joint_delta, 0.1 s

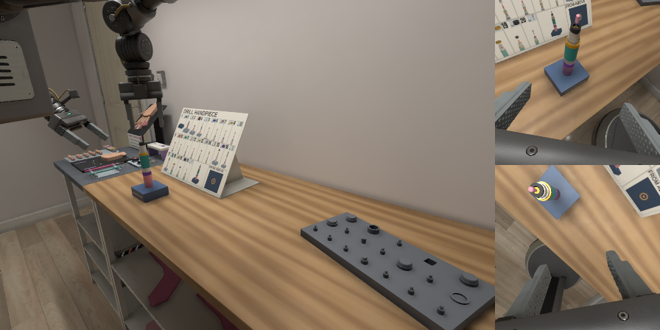R joints 105 10 -111 96 -70 13 150, 518 -82 266, 0 0 -100, 43 -90 0, 70. L joints 93 41 -124 103 -14 11 73, 542 130 210, 13 -72 -68, -98 -18 0, 110. Torso joints 844. Camera -221 -543 390, 93 21 -31, 20 -98 -5

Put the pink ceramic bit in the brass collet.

R500503501505499500502500 L500500500500500500500500
